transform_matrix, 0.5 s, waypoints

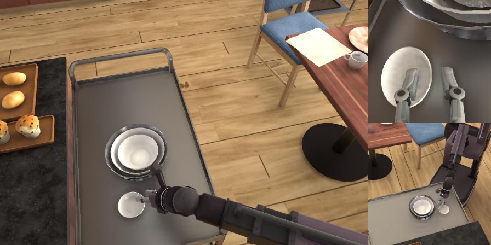R 780 132 896, 76 5 -65, -25 -90 -37, 26. Camera 491 375 1757, 30 -51 -80, -86 -51 0
matrix: 0.597 -0.251 0.762 0.780 -0.442 -0.896 0.052 0.132 0.669 -0.368 -0.646 0.896; gripper: 0.026

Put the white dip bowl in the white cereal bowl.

matrix: 0.663 -0.252 0.705 0.789 -0.439 -0.894 0.092 0.133 0.607 -0.371 -0.703 0.885
